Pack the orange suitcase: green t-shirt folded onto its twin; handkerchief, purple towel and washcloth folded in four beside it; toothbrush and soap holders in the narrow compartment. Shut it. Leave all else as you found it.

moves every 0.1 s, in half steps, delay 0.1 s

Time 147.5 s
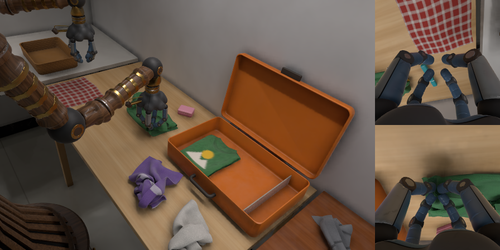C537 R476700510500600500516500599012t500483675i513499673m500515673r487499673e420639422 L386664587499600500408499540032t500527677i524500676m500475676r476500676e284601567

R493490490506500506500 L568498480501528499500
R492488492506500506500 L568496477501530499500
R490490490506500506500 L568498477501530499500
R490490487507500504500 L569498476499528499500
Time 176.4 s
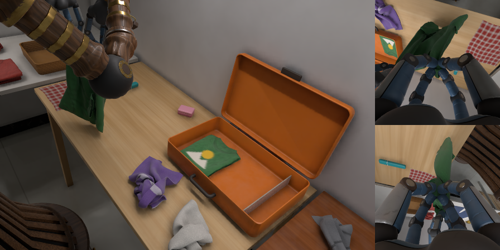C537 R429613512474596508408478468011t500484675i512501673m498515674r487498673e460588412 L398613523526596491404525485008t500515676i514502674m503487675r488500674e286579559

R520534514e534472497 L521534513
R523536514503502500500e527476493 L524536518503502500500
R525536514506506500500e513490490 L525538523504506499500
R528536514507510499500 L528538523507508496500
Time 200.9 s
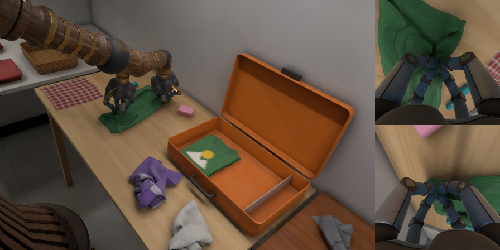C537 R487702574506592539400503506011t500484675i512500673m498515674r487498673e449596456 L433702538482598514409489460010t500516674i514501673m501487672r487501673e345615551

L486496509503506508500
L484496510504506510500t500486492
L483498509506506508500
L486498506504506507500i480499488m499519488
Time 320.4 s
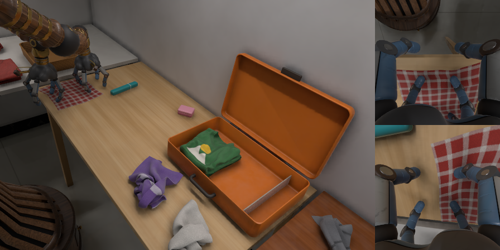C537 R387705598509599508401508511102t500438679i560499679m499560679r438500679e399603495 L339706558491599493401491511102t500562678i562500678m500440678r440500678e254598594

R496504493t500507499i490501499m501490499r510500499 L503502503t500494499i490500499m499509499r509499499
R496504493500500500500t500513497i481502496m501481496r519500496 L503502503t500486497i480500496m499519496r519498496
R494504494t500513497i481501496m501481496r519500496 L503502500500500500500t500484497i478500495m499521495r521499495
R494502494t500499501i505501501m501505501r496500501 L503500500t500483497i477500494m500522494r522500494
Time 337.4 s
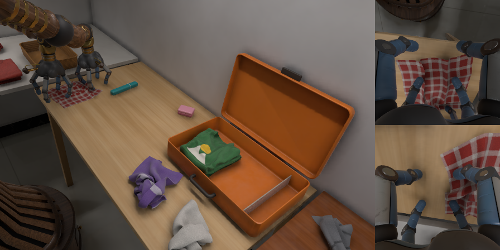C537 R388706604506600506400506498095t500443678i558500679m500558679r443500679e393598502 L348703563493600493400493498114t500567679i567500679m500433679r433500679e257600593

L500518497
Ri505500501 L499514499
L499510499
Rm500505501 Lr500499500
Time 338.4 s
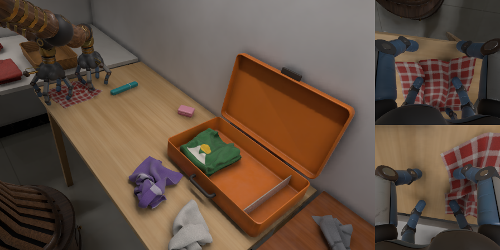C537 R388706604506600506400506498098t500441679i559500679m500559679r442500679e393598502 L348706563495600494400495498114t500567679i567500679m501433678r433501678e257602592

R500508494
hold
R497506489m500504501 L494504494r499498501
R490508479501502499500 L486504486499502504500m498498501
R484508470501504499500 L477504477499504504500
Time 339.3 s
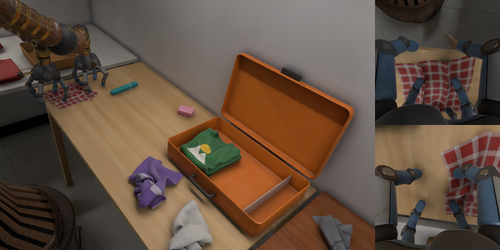C537 R385706598506600507400506501098t500442679i559498679m498559679r442500679e398604495 L343705558494600494400494501117t500567679i567500679m498431679r432498679e253601591

R490510467499504499500i504503501m504503500 L484504476499504504500m503503500
R493510467 L487502476499504501500r501501500
R496510467501502499500m505503501 L490502476499504501500r501502500
R497510469501504499500m504502501 L493502479
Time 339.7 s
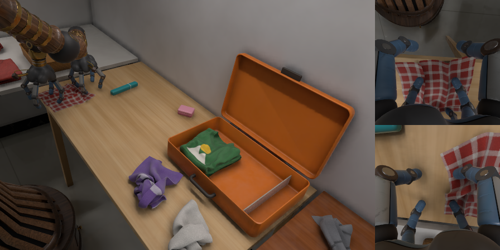C537 R383706593506600506400506504098t500442679i558500679m499560679r442500679e401608490 L340706554494600494400494504114t500567679i567500679m500433679r432499679e252600591

R501510473m503501501 L497504480497504503500r502501500
R506508475500502497500 L501504482
R508508475500502497500 L503504480499502501500
R510508473500502497500i506500502m503500501 L507504479499504501500m501499500
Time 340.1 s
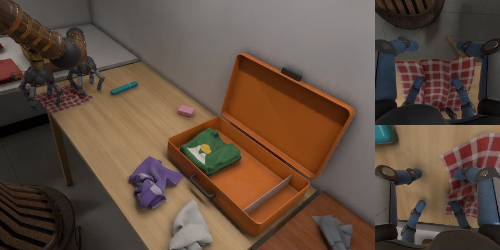C537 R383706588506600506400506506099t500442679i558501678m500560679r442500679e403612485 L339706550494600494400494506113t500567679i567500679m500434679r432501679e253601590

R514508472500502497500 L510504476m501498500
R516508470500502497500i506499501m502499501 L511504475
R518508467500502497500 L511504475499504501500m501497500r503498500
R518508467501502499500i505498501m501499500 L514504475
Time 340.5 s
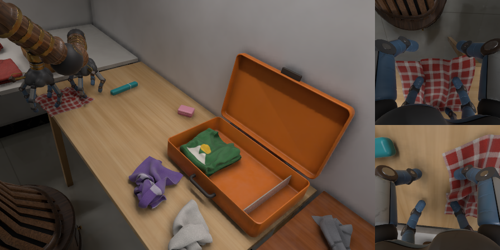C537 R386706583506600506400506508099t500442679i559502679m501560679r442500679e406614480 L341706546494600495400494507113t500567679i567500679m500435679r432502679e255603590

R518508467i504498501m501499500 L517504472m501497501r503497500
R520508466500502497500m501499500 L518504470497502503500m500496501
R523506466i504498501m501499500 L517504469497504503500
R523506466 L517504469
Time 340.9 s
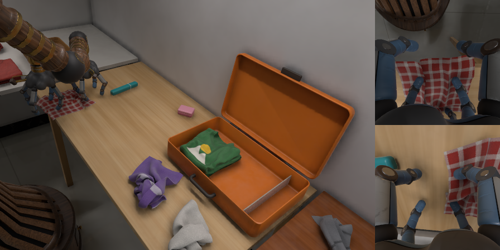C537 R390706577506600505401506510097t500442679i559501679m501559679r442500679e409618473 L344706541493600495401494509113t500567679i567500679m500434678r434500679e260606589

R521506467501502499500m501499500 L518504470r501498501
R521506467 L518504473499502501500m501496501
R521506470m500499500 L517504472r500498501
R521506470r499500500 L518504470499504501500t500501500i501500500m502495501
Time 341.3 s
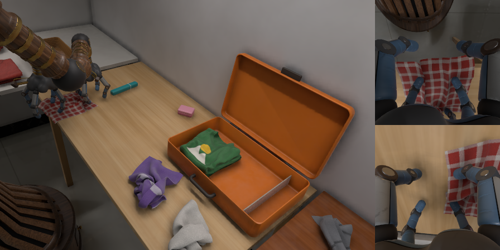C537 R395706571506600506401506511097t500442679i559500679m501558679r442500679e411621466 L348706535494600495401494510114t500567679i567500679m500433679r434500679e265610587

R523506469500502497500m500500501 L520506472r500499500
R524506467t500499500i505498502m500501501 L521506470
R524506467 L521504467
R525506466 L521504467t500501500i501500500m501495500r499498500
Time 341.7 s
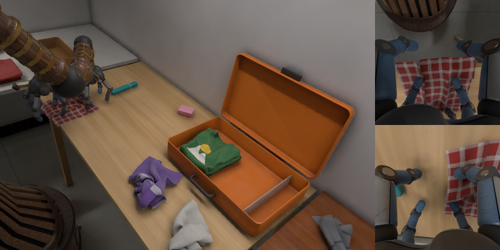C537 R399706565506600505401506512097t500442679i559500679m499558679r441500679e412624459 L353706530494600495401494511116t500568679i567500679m500432679r433500679e270614585

R525506466i505499501m502501500 L523504469
R525506466t500499500i506499501m502502500r499500500 L523504469t500501500i502500500r499499500
R524506467503502497500 L521504467499502501500r499499500
R524504470 L520506469i501500500
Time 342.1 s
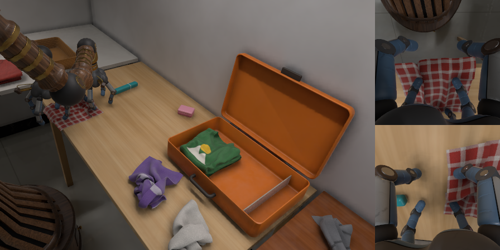C537 R405706559506600505401506512099t500441679i559500679m500560679r441500679e413626452 L358706523494600495401494511119t500568679i568500679m500430679r431500679e276618581

R521506470r499500500 L518504470
R521506473t500499500i507499501m501501500r498500500 L518504473499502504500t500501500i501500500m500497501
R518506476 L516506476
R516506479t500497500i510499501m501503500r497500500 L513506479499502501500t500503500i503500500m501495501r498498501
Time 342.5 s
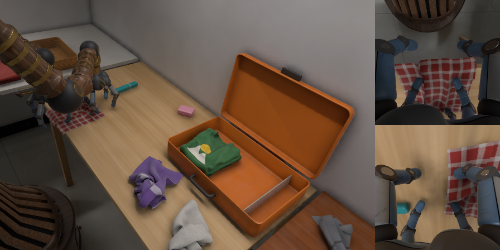C537 R410706553507600506401506513102t500440679i560500679m500561679r440500679e413629445 L362706518493600495401494512119t500569679i569500679m500430678r430500679e281621578

R514504483m501503500 L508506480m502493501r498499501
R514504486t500496500i512498501m501505500r496500500 L507504482t500504500i504500500m502491501r496498501
R514506486t500497500i511498501m501505500 L507504482t500503500m501492500r497498500
R513506487501500499500t500496500i511498500m500506500r495500500 L507506482t500504500i504500500m501491500r496498500
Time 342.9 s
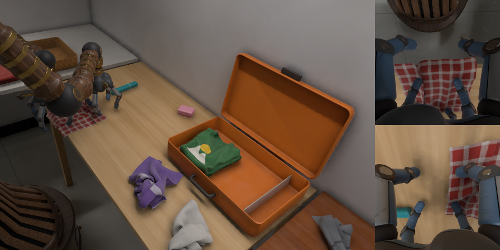C537 R413706550507600506401506513108t500437679i565500679m501564679r437500679e413630442 L364705514494600495401494512125t500572679i572500679m500427679r426500679e284623575

R513504487t500496500i511498500m500506500r496500500 L506504483t500504500i504500500m501492500r497498500
R514504486t500495500i511499500m501506500r495500500 L507504484t500505500i505500500m501492500r496498500
R513504487t500496500i509499500m501505500r496500500 L507504484i504500500m501493500r497498500
R514504489t500495500i509500501m501505500r495500500 L506504483t500504500i505500500m501493500r496498500
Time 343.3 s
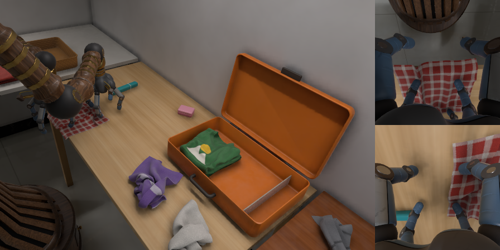C537 R416706548507600505401506513120t500432679i573499678m500572678r432500679e414630440 L366705511494600495401494512138t500577679i576500679m500420679r421500679e286625573

R514504489i508500501m501504500r496500500 L504504484t500503500m500494500r497499500
R511504489t500495500i508500501m501505501r495500500 L503504486t500505500i505500500m500494500r496499500
R510504490r496500500 L503504486r497499500
R511504492t500495500i508499500m501505501r495500500 L504504484t500504500i505500500m501495500r496499500
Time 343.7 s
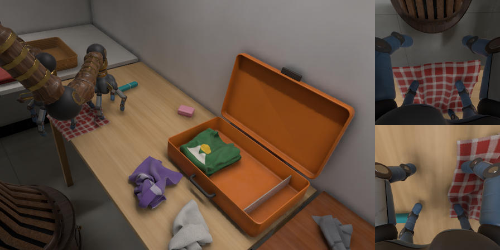C537 R418706546507600505401506513131t500427679i578500679m500578678r427500679e414630439 L367705508494600495401494512148t500582679i581500679m500414679r415499679e287626572

R513504490m502503500r496500500 L504504484t500503500m501496500r497499500
R511504489t500495500i507499500m502504500r494500500 L503504486t500504500i504500500m501495500r497499500
R508504492m502502500r496500500 L501504487t500504500i504500500r497500500
R510504493t500495500i506499500m501503500r495500500 L501504487t500504500i504500500m501496500r497500501
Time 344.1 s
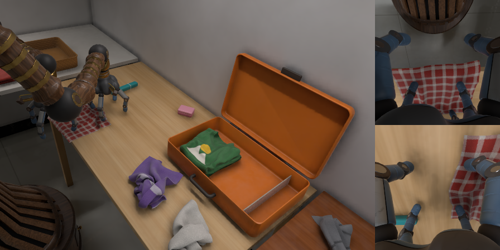C537 R421705545506600505401506513143t500421679i585500679m500584679r422500679e414630437 L368706505494600495401494512158t500586679i586500679m500409679r410499678e289627570

R510504493i504499500 L503504489t500503500i504500500m501496500r498500501
R510504493t500495500i505499500m501503500r495500500 L501506490t500504500i504500500m501496500r498499501
R508504494i503499500 L501506490t500504500i504500500m501495500r498499501
R508504494t500496500i504499500m501503500r495500500 L500504489t500504500i504500500m502494500r498499500
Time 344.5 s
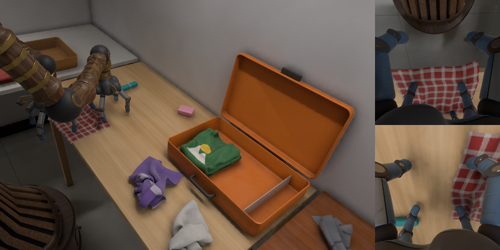C537 R423705544507600505401506513152t500416679i589500678m500588678r417500679e415630436 L368706504494600495401494512165t500591679i591500679m499406678r405500679e290628569

R507504496t500497500 L499504490t500504500i504500500m502493500r498500500
R507504496t500496500i504498500m501502500r495500499 L499504490t500504500i504500500m503493500r497501500
R506504497t500496500m501502501r496500500 Lt500504500i504500500m503493499r495502500
R506504497t500496500i504498501m501502501r495500500 L497506492t500503500i504500500m504493499r495502500
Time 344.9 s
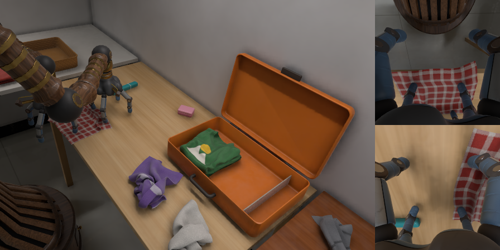C537 R424706544506600505401506513162t500412679i593500678m500593678r412500679e415630436 L368705502494600495401495512174t500596679i595500679m498403679r403498679e290628568

R504504499t500496500i504499501m500502501r496500500 L497504494t500503500i504500500m502494499r494502500
R503504500 L496504496
R501504499m500500501 Lm499500500r497502500
Ri501499500m499499501
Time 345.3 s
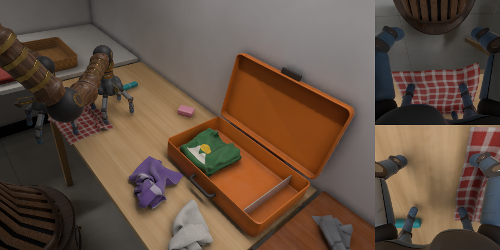C537 R425705544506600505401506513170t500407679i596500679m501596679r407500679e416630436 L368706501493600495401494513185t500600679i600500679m501395678r397499679e291629567

Lm500503501
Ri500498500m499498500 Lr500502500
Ri500498500m498497500 Lm500503501
Ri499498500 L494504500497504503500m500504501r501502500
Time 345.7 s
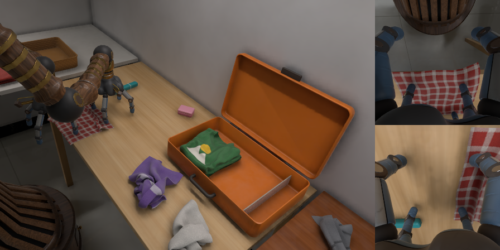C537 R425705544506600505401505513170t500406679i596500679m501596679r407500679e416630436 L368706501494600495401494513185t500601679i601500679m500396678r397500679e291629567

L492504500497506503500
Ri499498500 L492506500497506503500m501504501r502501500
Ri498498500m499497501 L492504500497506503500m501504501
L490504499497508503500m501505501r502501500
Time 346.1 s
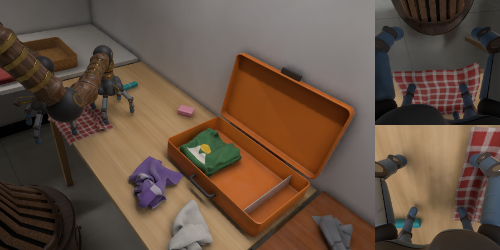C537 R425706544506600505401505513169t500406679i596500679m500595679r407500679e416630436 L367706501494600495402495517184t500601679i601500679m500397679r397501679e291628569

Ri498498500 L492504500499508504500r503501500
Ri497499500 L492504500499506504500
Rm498496500 L492506500499506504500m501505501r503500500
L492506500499508504500
